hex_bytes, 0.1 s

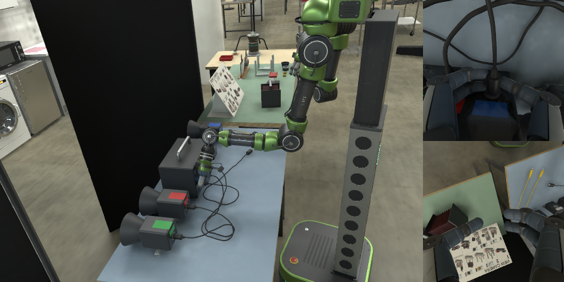R 430 694 1946, -34 93 -11, -39 -25 -89, 32, tips 0 -25 129, 12 24 130, -12 24 130. L -132 929 1238, -17 98 10, -28 5 -96, 15, tips 0 16 127, 12 -16 130, -12 -16 130. Base. Camera 983, -5 49 87, 99 10 0

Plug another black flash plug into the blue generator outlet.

800800800800800800BF18008008008008008008008008007F7800804800800800FFB8007FC7EF800800800800800800800800800
